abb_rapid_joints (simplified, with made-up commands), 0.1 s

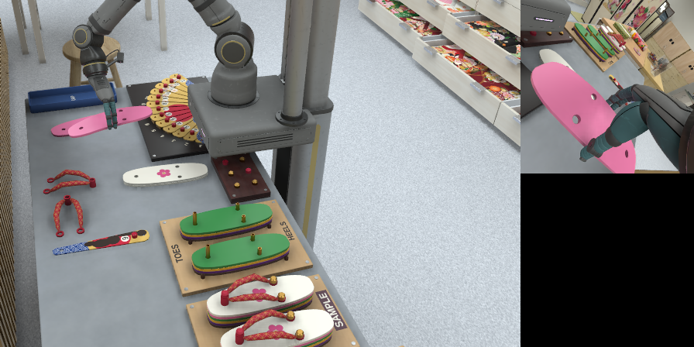R joints 20 27 8 109 36 63 -129, 413 19 127, -2 1 -100, -7 100 1, 76, tips 13 -7 104, 18 81 106, 3 81 105. Torso joints 589. Base. Camera 492 1449 984, -28 -75 -60, -95 31 5
MoveAbsJ [20.4,27.4,8.3,109.2,36.4,62.5,-129.1], v10, fine, tool0;
g_MoveTo 76.1;
Set_thumb [12.7,-7.3,104.2];
Set_index [17.6,81.4,105.6];
Set_middle [3.2,81.3,105.2];
Set_torso [588.7];
Set_base [0.0,0.0,0.0];

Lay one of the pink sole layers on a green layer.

MoveAbsJ [16.2,23.6,11.9,116.6,41.4,55.0,-125.0], v300, fine, tool0;
g_MoveTo 73.3;
Set_thumb [12.8,-6.0,104.3];
Set_index [17.6,80.3,105.8];
Set_middle [3.1,80.7,106.0];
Set_base [0.1,0.0,0.0];
